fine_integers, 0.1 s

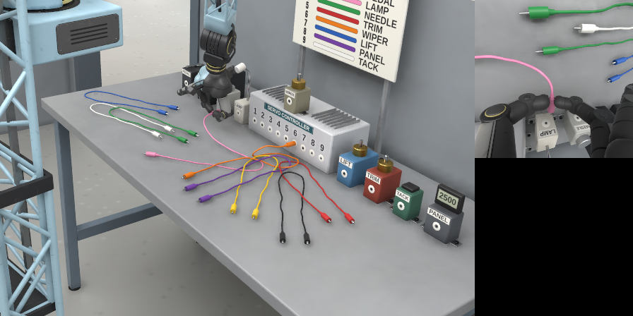R 739 201 56, 20 26 -95, 5 96 27, 6, tips 0 -19 157, 30 125 157, 0 10 159, -30 126 155. Camera -596 -1159 866, 65 61 -45, 70 -72 4
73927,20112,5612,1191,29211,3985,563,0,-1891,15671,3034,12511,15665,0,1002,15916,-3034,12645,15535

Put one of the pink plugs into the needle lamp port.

77057,19639,4449,2242,28968,3832,0,0,-884,15151,3034,12567,15613,0,-980,14592,-3034,12618,15553
